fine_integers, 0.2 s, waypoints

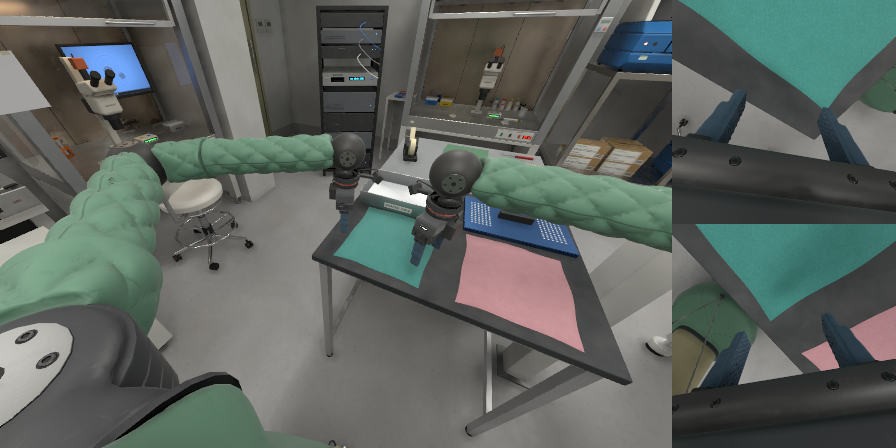R 582 15 862, 0 0 -100, 91 -42 0, 78. L 634 256 842, 0 0 -100, -93 -36 0, 78. Base. Camera 138 40 1273, 69 34 -64, 44 -90 0
58211,1515,86175,-26404,-16973,47,7842,63402,25627,84157,-25878,17747,-2,7842,0,0,0

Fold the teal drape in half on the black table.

56335,2148,82375,-23201,-21160,-6,4042,57803,23413,82157,-22401,22102,11,4042,9,67,5
